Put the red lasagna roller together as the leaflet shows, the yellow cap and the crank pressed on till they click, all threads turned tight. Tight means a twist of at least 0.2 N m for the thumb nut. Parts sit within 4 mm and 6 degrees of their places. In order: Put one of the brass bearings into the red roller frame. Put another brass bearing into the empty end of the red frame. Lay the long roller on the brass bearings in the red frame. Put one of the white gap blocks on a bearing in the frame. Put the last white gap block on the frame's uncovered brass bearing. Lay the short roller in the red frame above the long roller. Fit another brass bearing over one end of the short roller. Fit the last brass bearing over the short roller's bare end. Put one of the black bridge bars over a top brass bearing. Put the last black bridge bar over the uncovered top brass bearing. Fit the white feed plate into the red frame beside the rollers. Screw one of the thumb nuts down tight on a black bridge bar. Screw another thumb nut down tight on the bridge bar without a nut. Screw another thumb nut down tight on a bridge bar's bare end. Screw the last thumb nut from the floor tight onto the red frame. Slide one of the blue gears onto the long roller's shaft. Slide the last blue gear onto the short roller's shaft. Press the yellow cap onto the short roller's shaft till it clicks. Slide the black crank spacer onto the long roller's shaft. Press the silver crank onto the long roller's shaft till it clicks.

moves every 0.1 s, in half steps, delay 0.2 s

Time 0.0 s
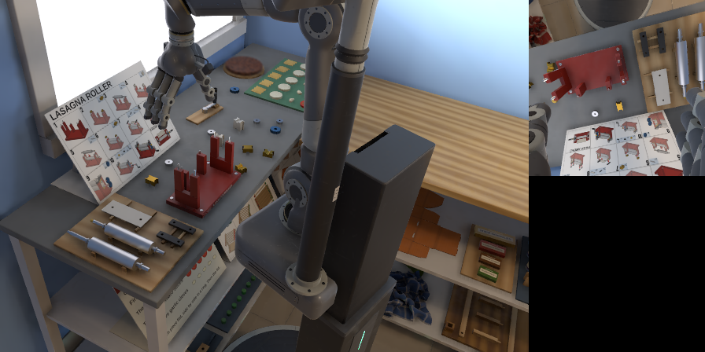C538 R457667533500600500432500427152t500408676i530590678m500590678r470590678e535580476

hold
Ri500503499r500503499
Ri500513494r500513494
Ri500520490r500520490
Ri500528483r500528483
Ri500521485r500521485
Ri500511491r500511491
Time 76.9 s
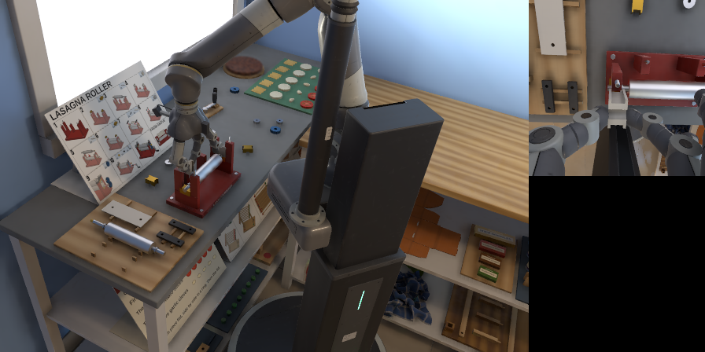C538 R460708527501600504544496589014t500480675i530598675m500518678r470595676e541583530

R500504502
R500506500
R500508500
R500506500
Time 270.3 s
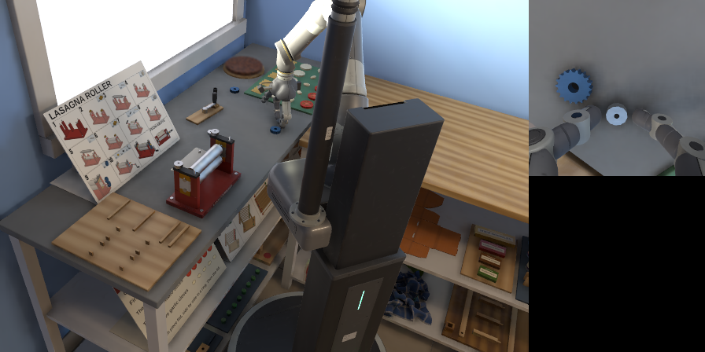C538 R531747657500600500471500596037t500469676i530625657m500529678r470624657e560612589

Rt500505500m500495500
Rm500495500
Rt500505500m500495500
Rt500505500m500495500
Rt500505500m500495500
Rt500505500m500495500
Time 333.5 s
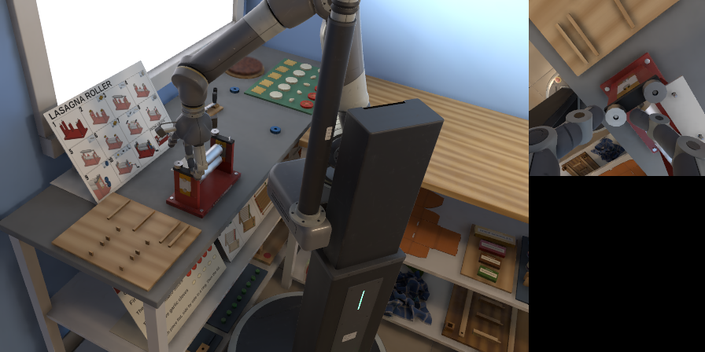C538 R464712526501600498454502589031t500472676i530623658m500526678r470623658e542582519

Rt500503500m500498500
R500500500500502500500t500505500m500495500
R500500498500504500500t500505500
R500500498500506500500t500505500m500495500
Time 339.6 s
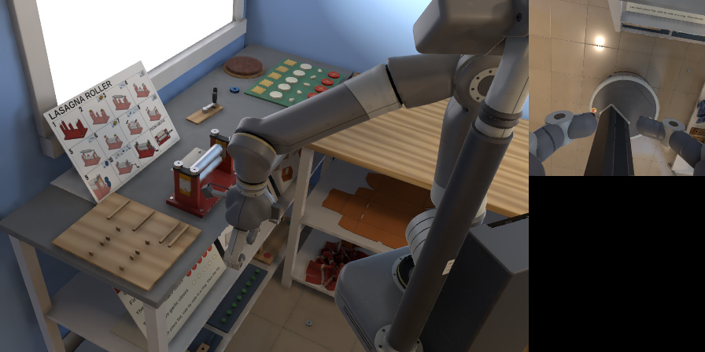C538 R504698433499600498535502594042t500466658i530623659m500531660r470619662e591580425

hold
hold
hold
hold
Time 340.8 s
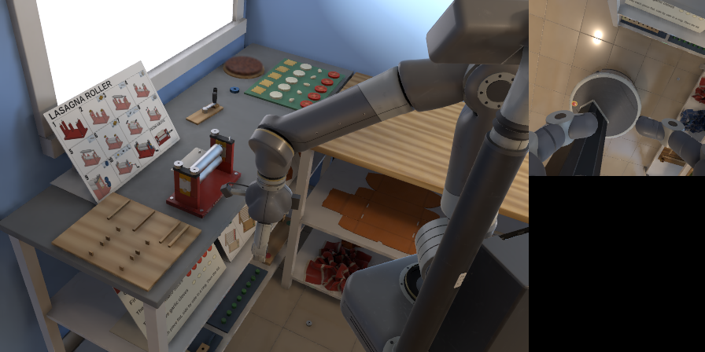C538 R517704456500600499508501600040t500467658i530622659m500531660r470619662e593580426

R551530607505468497500
R549532607504468499500
R549538607504468499500
R551544605505468497500
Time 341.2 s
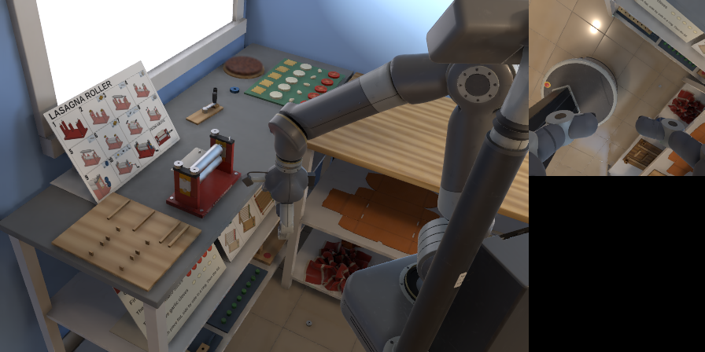C538 R528711480501600501483499598040t500467658i530622659m500531660r470619662e589581430

R550550601505466497500
R548552598504466499500
R547558596504468499500
R547564594504468499500
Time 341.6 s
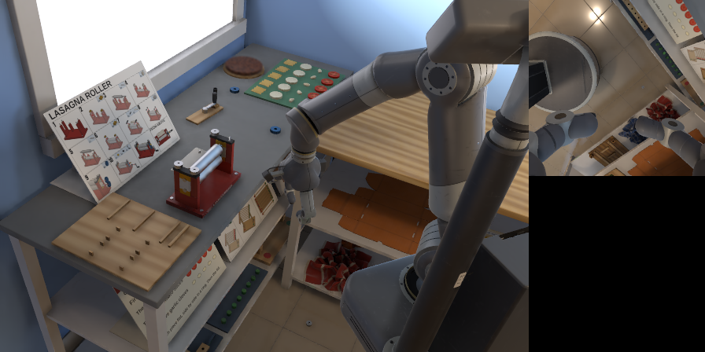C538 R539722503502600503458498591040t500467658i530622659m500531660r470619662e579585441

R546568592504466499500r500503497
R545572587504468499500
R543578585504468499500r500506495
R542580583504468501500
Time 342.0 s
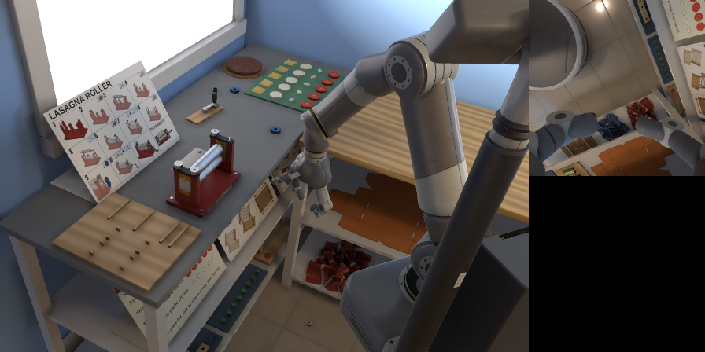C538 R548735521503600505439498579040t500467658i530622659m500531660r470618663e572593459

R542580583504468501500r500508493
R544578583504468499500r500503497
R542580583504466499500e516564585
R540580580504466501500e525568583
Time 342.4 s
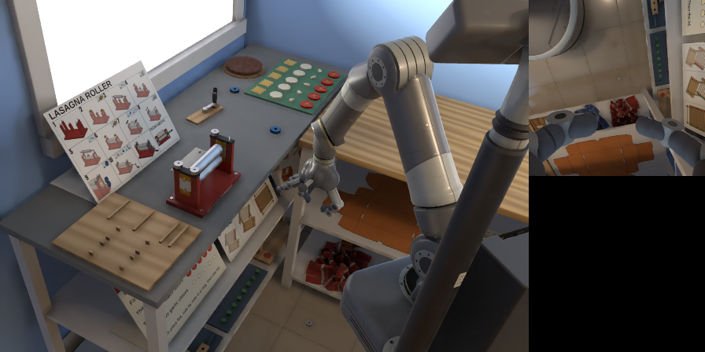C538 R558753539502600507421498561040t500467658i530622659m500531660r470625657e572606480

R542580581504468501500
R542578583504468501500
R539576578504470501500
R536570571504472499500
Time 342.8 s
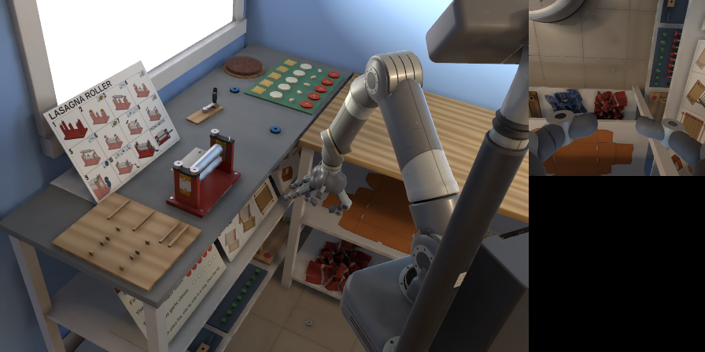C538 R568770558501600508408498539040t500467658i530622659m500531660r470624657e579623498

R525552554504478501500
R513534535504486501500
R506514518504494501500
hold
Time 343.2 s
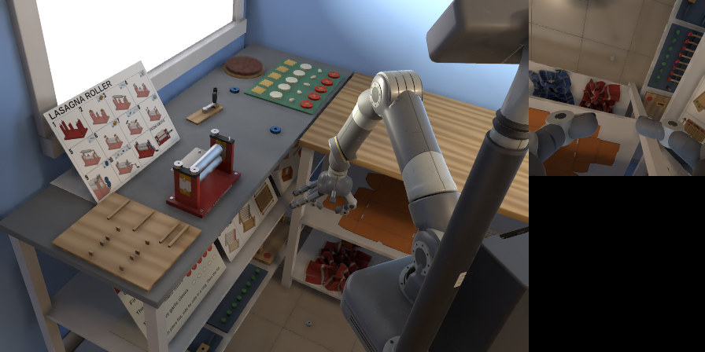C538 R576785572500600510402498520040t500467658i530622659m500531660r470624657e586636508

hold
R498500500
hold
hold
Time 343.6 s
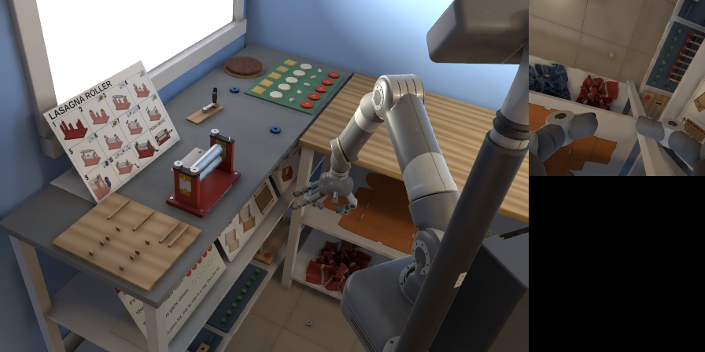C538 R576785573500599511402498519040t500467658i530622659m500531660r470624657e587636508

R498500500
hold
R498500500
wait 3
R500504500
R500510500e498510500
R500516500e498516498
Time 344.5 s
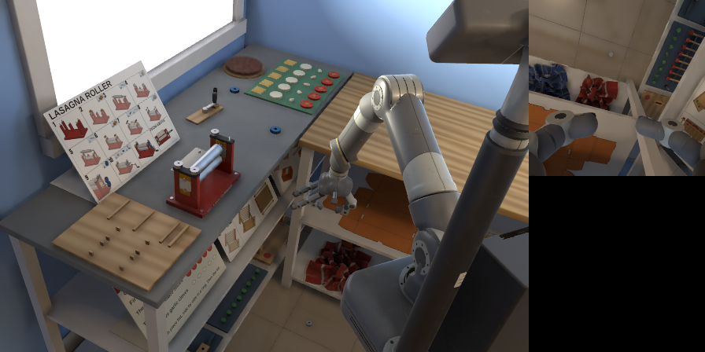C538 R576785573500599511402497520040t500467658i530622659m500531660r470624657e586637508

R500522500e500522498
R500526500e500526500
R500534500e500532500
R500540500e500538500
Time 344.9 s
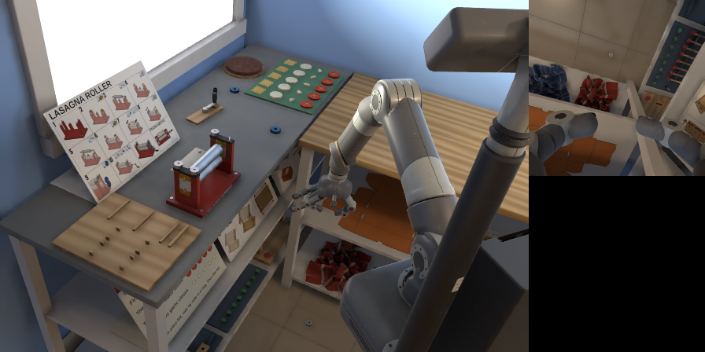C538 R576790573500599511402497520040t500467658i530622659m500531660r470624657e586642508

R500546500e500544502
R500546500e500544502
R500544500e500542500
R500542500e500542500
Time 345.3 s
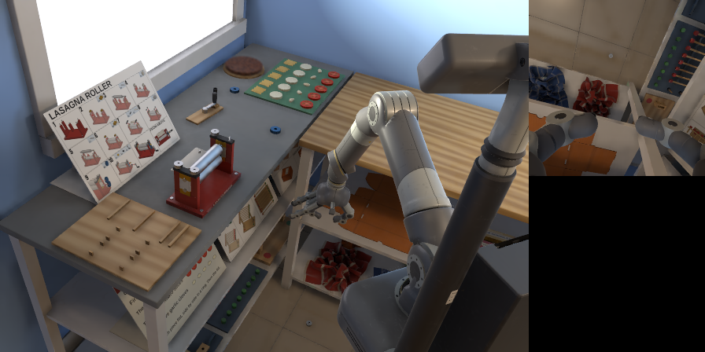C538 R576799573500599511402498520040t500467658i530622659m500531660r470624657e586651509

R500540500e500540500
R500538500e500538500
R500536500e500538500
R500538500e500538500
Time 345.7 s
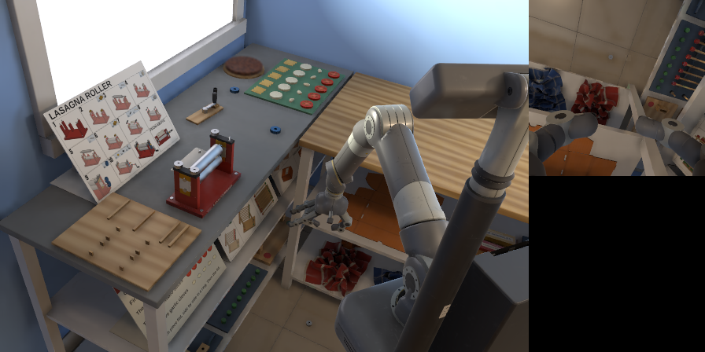C538 R576809573500599511402497520040t500467658i530622659m500531660r470624657e586660509

R500538500e500538500
R500536500e500536500
R500536500e500536500
R500536500e500536500
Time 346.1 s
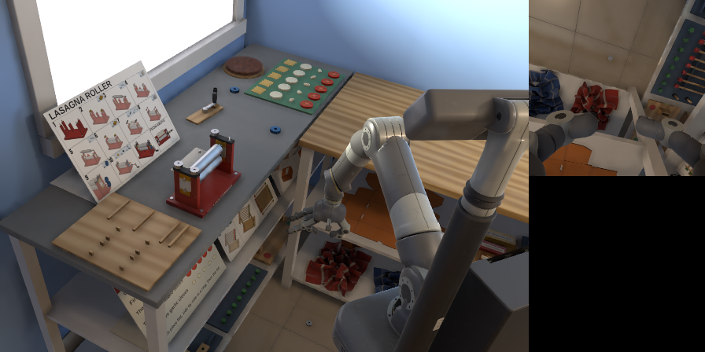C538 R576818573500599511402497520040t500467658i530622659m500531660r470624657e586669509

R500536500e500536500
R500534500e500534498
R500538500e500538500
R500536500e500536500
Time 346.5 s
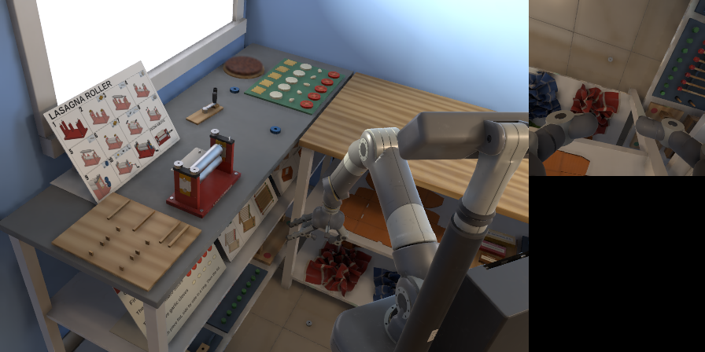C538 R576826573500599511402497520040t500467658i530622659m500531660r470624657e586677509

R500536500e500536500
R500536500e500536500
R500536500e500536500
R500534500e500536498
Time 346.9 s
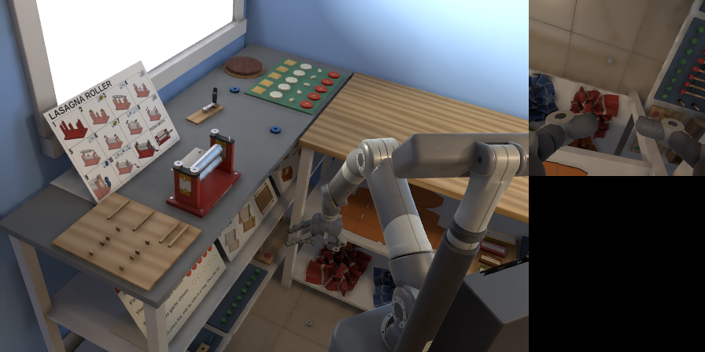C538 R576833573500599511402497520040t500467658i530622659m500531660r470624657e586685509

R500540500e500540500
R500538500e500538500
R500536500e500536500
R500536500e500536500
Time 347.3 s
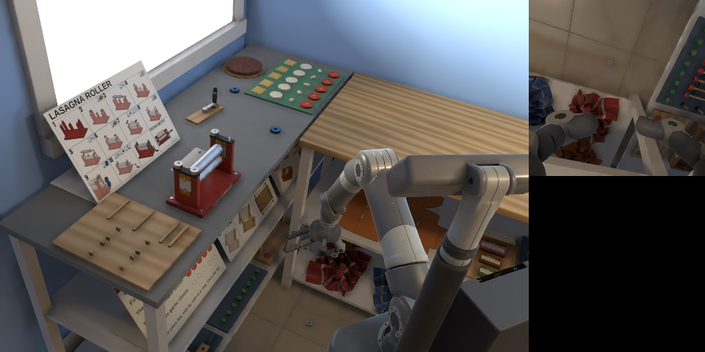C538 R576842573500599511402498520040t500467658i530622659m500531660r470624657e586694509

R500538500e500538500
R500536500e500536498
R500538500e500538500
R500538500e500538500
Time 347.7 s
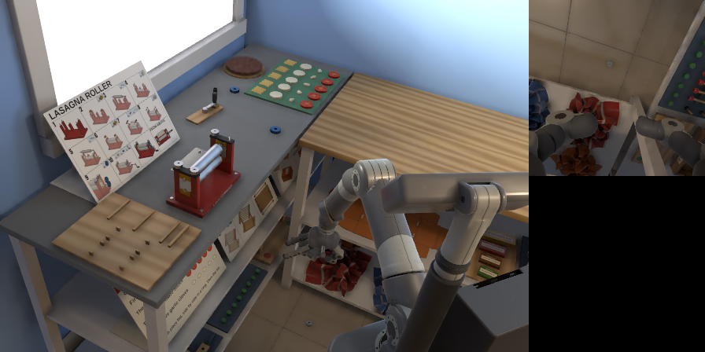C538 R576850573500599511402497520040t500467658i530622659m500531660r470624657e586702509

R500538500e500538498
R500540500e500540500
R500538498e500538500
R500540500e500540500
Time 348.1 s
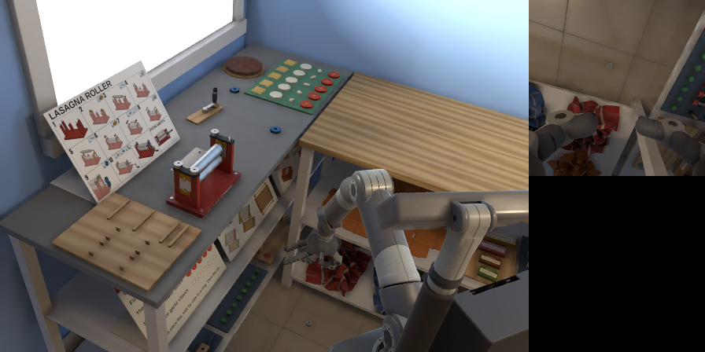C538 R576859573500599511402497520040t500467658i530622659m500531660r470624657e586711509

R500540500e500540500
R500540500e500540500
R500538500e500538500
R500538500e500538500
